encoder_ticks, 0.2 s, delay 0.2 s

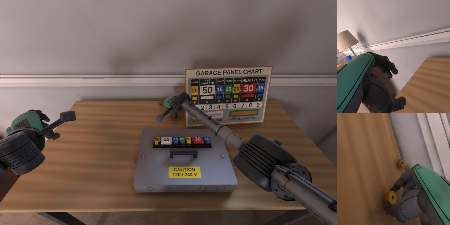R joints 59 5 -52 45 21 -44 1, 702 -65 22, 24 -27 -93, 84 53 7, 11, tips 15 29 124, 16 65 125, 6 44 65, -10 41 57, -22 41 52. L joints 3 71 -16 136 -3 -84 101, 467 359 196, 52 17 -84, -57 -66 -48, 48, tips 15 -15 124, 24 -78 125, 6 -78 125, -10 -40 66, -21 -39 60. Torso joints 287. Base. Camera 123 -5 553, 74 -5 -67, -6 -100 1
2717,2108,1451,2560,2288,1552,2063,11,15,29,124,16,65,125,6,44,65,-10,41,57,-22,41,52,2077,2860,1868,3598,2013,1089,3203,48,15,-15,124,24,-78,125,6,-78,125,-10,-40,66,-21,-39,60,287,0,0,2048

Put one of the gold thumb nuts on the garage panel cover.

2629,2292,1440,2924,2330,1467,2018,0,16,44,119,18,51,121,6,45,63,-11,43,56,-22,42,50,2076,2860,1867,3599,2012,1088,3203,48,15,-15,124,24,-77,125,6,-78,125,-10,-40,66,-21,-39,59,287,0,0,2048
